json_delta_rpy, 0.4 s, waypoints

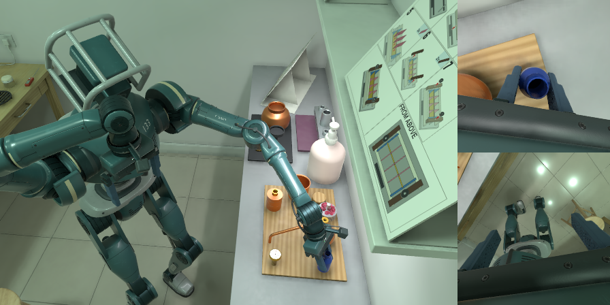R 329 -128 487, 0 0 -100, 0 -100 0, 110. L 702 252 63, 43 4 -90, 9 -100 0, 38. Base. Camera 871 -408 1117, -49 55 -68, 75 66 -1

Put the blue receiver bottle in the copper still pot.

{"right": {"position": {"x": -0.6, "y": -0.1, "z": 0.2}}, "left": {"position": {"x": -16.6, "y": 7.9, "z": 131.5}, "rotation": {"roll": 0.0, "pitch": 0.3, "yaw": 9.2}, "grip": 0.00}, "base": {"forward": -0.2, "left": 0.1, "turn_left": 0.0}}
